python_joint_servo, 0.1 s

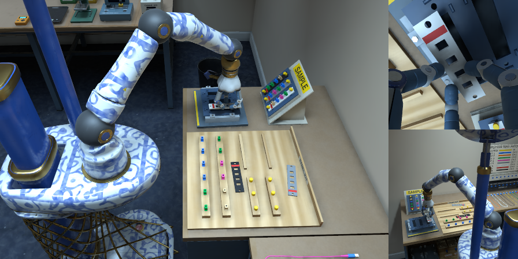R joints -44 42 -11 86 9 53 -3, 484 314 85, 0 -1 -100, 84 55 -1, 27, tips 0 -21 145, 21 12 147, -18 8 145. Torso joints 535. Base. Camera 349 -694 962, 0 70 -71, 100 -1 -1
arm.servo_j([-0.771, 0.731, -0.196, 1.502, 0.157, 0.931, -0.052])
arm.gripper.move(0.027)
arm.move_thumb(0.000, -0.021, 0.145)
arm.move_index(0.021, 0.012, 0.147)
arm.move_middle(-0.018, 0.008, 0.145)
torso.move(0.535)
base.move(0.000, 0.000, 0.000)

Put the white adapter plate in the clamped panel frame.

arm.servo_j([-0.818, 0.734, -0.230, 1.520, 0.196, 0.908, -0.055])
arm.gripper.move(0.012)
arm.move_thumb(0.000, -0.019, 0.145)
arm.move_index(0.014, 0.008, 0.144)
arm.move_middle(-0.014, 0.009, 0.144)
